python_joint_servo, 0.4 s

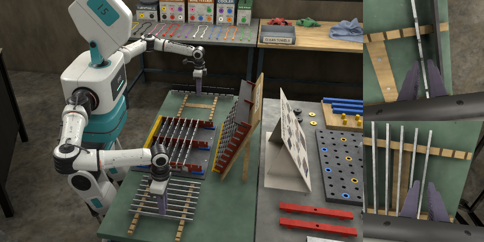R joints 85 79 -91 99 -92 84 25, 415 -455 57, 0 0 -100, -8 -100 0, 18. L joints 81 73 -89 80 88 -81 3, 456 517 34, 1 0 -100, 7 100 0, 18. Torso joints 369. Base. Camera 643 -1403 1082, -13 83 -54, 99 14 -2
right.servo_j([1.484, 1.376, -1.589, 1.733, -1.603, 1.472, 0.442])
right.gripper.move(0.018)
left.servo_j([1.410, 1.276, -1.556, 1.395, 1.544, -1.422, 0.050])
left.gripper.move(0.018)
torso.move(0.369)
base.move(0.000, 0.000, 0.000)

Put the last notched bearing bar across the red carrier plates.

left.servo_j([1.400, 1.275, -1.558, 1.395, 1.543, -1.409, 0.052])
left.gripper.move(0.000)
